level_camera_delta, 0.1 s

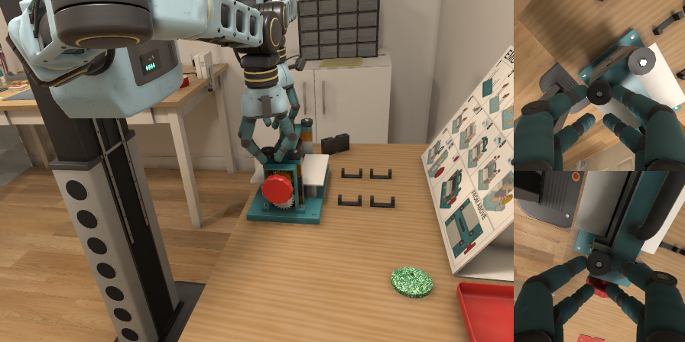R -9 313 674, 0 100 0, 100 0 10, 23, tips 19 -20 131, 19 20 131, -19 15 130, -19 -14 130. L 16 313 846, 0 100 0, 60 0 -80, 24, tips 18 20 131, 19 -20 131, -19 -13 129, -19 12 129. Base. Camera 1257, -5 46 89, 99 10 0

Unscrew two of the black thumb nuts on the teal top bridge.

R501500500500494500506t500496500i500504500m500502500r500498500 L499500498500494500507t500504500i500495500m500493501r500507501 B500500500
